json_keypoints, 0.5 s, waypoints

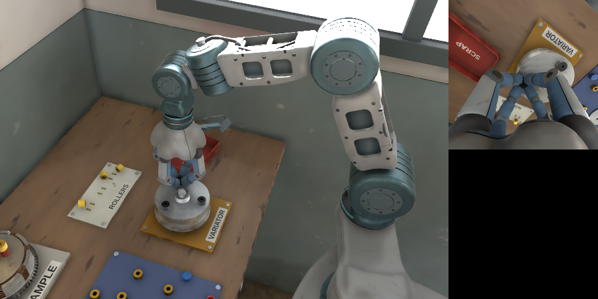R 503 -48 88, 0 0 -100, 0 100 0, 12, tips 0 -15 156, 16 0 156, 0 16 157, -15 0 156. Camera 130 449 764, 34 -64 -69, -86 -52 5
{"arm": {"points": [502.9, -48.4, 207.7, 502.9, -64.1, 87.7, 502.8, -32.1, 87.8], "thumb": [0.0, -15.4, 156.3], "index": [15.6, 0.0, 156.2], "middle": [0.0, 15.6, 156.7], "ring": [-15.5, 0.0, 156.4]}}

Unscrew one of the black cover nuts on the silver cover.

{"arm": {"points": [503.0, -48.4, 211.0, 510.5, -54.7, 91.0, 495.1, -41.9, 91.0], "thumb": [0.0, -2.4, 150.3], "index": [-4.8, 0.0, 144.5], "middle": [0.0, -5.8, 144.0], "ring": [5.7, 0.0, 143.7]}}
